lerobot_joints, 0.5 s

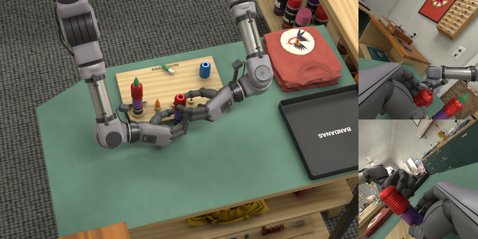R joints 7 -6 39 79 -78 -50, 242 51 859, -59 78 -23, 80 61 1, 23, tips 15 28 124, 22 66 125, 5 65 125, -12 43 55, -28 40 51. L joints -13 7 80 90 -78 -30, 242 66 924, -46 -85 -25, -88 48 0, 26, tips 14 -29 124, 23 -71 125, 5 -69 125, -11 -40 60, -27 -38 54. Torso joints 679. Base. Camera 1181 -223 2321, -53 16 -83, 25 97 3
{"right_j1.pos": 7.4, "right_j2.pos": -6.2, "right_j3.pos": 39.3, "right_j4.pos": 78.8, "right_j5.pos": -77.9, "right_j6.pos": -50.4, "right_grip.pos": 24, "right_thumb_x.pos": 14.9, "right_thumb_y.pos": 27.9, "right_thumb_z.pos": 123.7, "right_index_x.pos": 22.2, "right_index_y.pos": 65.8, "right_index_z.pos": 124.8, "right_middle_x.pos": 5.0, "right_middle_y.pos": 65.4, "right_middle_z.pos": 124.8, "right_ring_x.pos": -11.8, "right_ring_y.pos": 42.9, "right_ring_z.pos": 55.3, "right_little_x.pos": -27.8, "right_little_y.pos": 40.3, "right_little_z.pos": 50.7, "left_j1.pos": -12.8, "left_j2.pos": 7.2, "left_j3.pos": 80.0, "left_j4.pos": 90.1, "left_j5.pos": -78.4, "left_j6.pos": -29.9, "left_grip.pos": 27, "left_thumb_x.pos": 14.4, "left_thumb_y.pos": -28.7, "left_thumb_z.pos": 123.6, "left_index_x.pos": 22.6, "left_index_y.pos": -70.6, "left_index_z.pos": 125.0, "left_middle_x.pos": 5.0, "left_middle_y.pos": -68.6, "left_middle_z.pos": 125.2, "left_ring_x.pos": -11.5, "left_ring_y.pos": -40.3, "left_ring_z.pos": 59.7, "left_little_x.pos": -27.2, "left_little_y.pos": -37.9, "left_little_z.pos": 54.4, "t1.pos": 679.2, "forward.pos": 0.0, "left.pos": 0.0, "turn_left.pos": 0.0}

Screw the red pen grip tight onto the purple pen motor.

{"right_j1.pos": 7.2, "right_j2.pos": -6.3, "right_j3.pos": 39.2, "right_j4.pos": 78.5, "right_j5.pos": -77.7, "right_j6.pos": -50.1, "right_grip.pos": 8, "right_thumb_x.pos": 22.5, "right_thumb_y.pos": 73.8, "right_thumb_z.pos": 97.8, "right_index_x.pos": 20.2, "right_index_y.pos": 42.1, "right_index_z.pos": 115.8, "right_middle_x.pos": 5.0, "right_middle_y.pos": 43.1, "right_middle_z.pos": 114.5, "right_ring_x.pos": -11.6, "right_ring_y.pos": 42.1, "right_ring_z.pos": 55.8, "right_little_x.pos": -27.6, "right_little_y.pos": 40.4, "right_little_z.pos": 50.8, "left_j1.pos": -9.6, "left_j2.pos": 6.1, "left_j3.pos": 77.7, "left_j4.pos": 86.6, "left_j5.pos": -84.6, "left_j6.pos": -29.7, "left_grip.pos": 32, "left_thumb_x.pos": 15.8, "left_thumb_y.pos": -25.5, "left_thumb_z.pos": 124.0, "left_index_x.pos": 22.7, "left_index_y.pos": -74.0, "left_index_z.pos": 125.0, "left_middle_x.pos": 5.0, "left_middle_y.pos": -71.8, "left_middle_z.pos": 125.0, "left_ring_x.pos": -11.4, "left_ring_y.pos": -40.3, "left_ring_z.pos": 61.7, "left_little_x.pos": -27.2, "left_little_y.pos": -37.9, "left_little_z.pos": 56.1, "t1.pos": 679.2, "forward.pos": 0.1, "left.pos": 0.1, "turn_left.pos": 0.0}
